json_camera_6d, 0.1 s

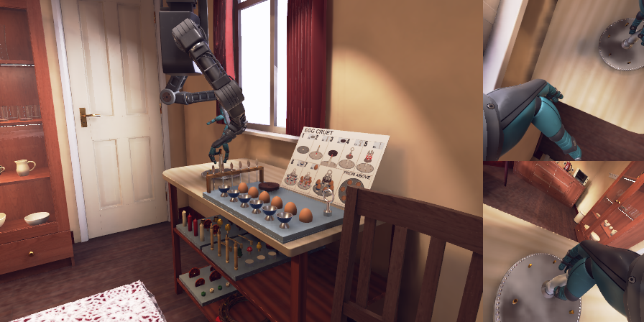R -111 0 1705, 1 98 22, -99 5 -16, 35, tips 15 22 124, 24 72 125, 7 72 125, -10 41 66. L -155 -185 1978, -69 69 21, -72 -68 -14, 96, tips 15 12 123, 21 -106 124, 4 -106 125, -13 -107 122. Base. Camera 436, -1 -98 -21
{"right": {"position": [-0.111, 0.000, 1.705], "rotation": [0.168, 0.213, -0.962, -0.986, 0.050, -0.161], "gripper": 0.035, "thumb": [0.015, 0.022, 0.124], "index": [0.024, 0.072, 0.125], "middle": [0.007, 0.072, 0.125], "ring": [-0.010, 0.041, 0.066]}, "left": {"position": [-0.155, -0.185, 1.978], "rotation": [-0.042, 0.250, -0.967, -0.722, -0.677, -0.144], "gripper": 0.096, "thumb": [0.015, 0.012, 0.123], "index": [0.021, -0.106, 0.124], "middle": [0.004, -0.106, 0.125], "ring": [-0.013, -0.107, 0.122]}, "base": [0.000, 0.000, 0.000]}

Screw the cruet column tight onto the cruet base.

{"right": {"position": [-0.110, -0.001, 1.705], "rotation": [0.618, 0.157, -0.770, -0.786, 0.138, -0.602], "gripper": 0.035, "thumb": [0.015, 0.022, 0.124], "index": [0.024, 0.071, 0.125], "middle": [0.007, 0.072, 0.125], "ring": [-0.010, 0.041, 0.065]}, "left": {"position": [-0.155, -0.185, 1.978], "rotation": [-0.041, 0.249, -0.968, -0.722, -0.677, -0.143], "gripper": 0.096, "thumb": [0.015, 0.012, 0.123], "index": [0.021, -0.106, 0.124], "middle": [0.004, -0.106, 0.125], "ring": [-0.013, -0.107, 0.122]}, "base": [0.000, 0.000, 0.000]}
